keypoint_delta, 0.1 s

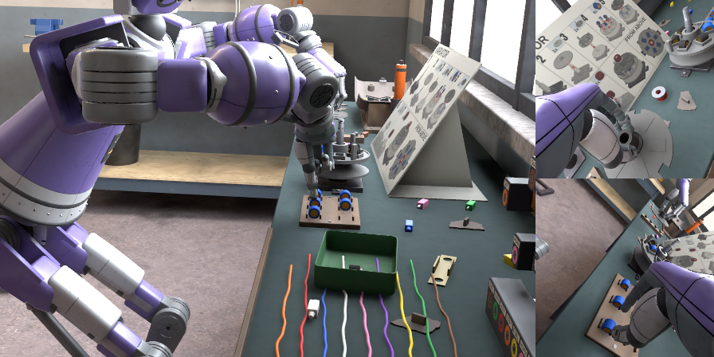R 86 338 1083, 14 99 -1, 10 0 99, 12, tips 15 28 124, 15 66 125, 7 44 75, -10 40 66. L 146 288 1593, 0 100 0, -83 0 56, 16, tips 15 -30 124, 24 -61 125, 7 -61 125, -10 -43 55. Base. Camera 400, 1 29 96, 100 -2 0

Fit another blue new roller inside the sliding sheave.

R500516499502500503501500494t500500500i500500500m500500500r500500500 L500499500511500491487499508t501480493i498508497m499512494r500500500 B500500500
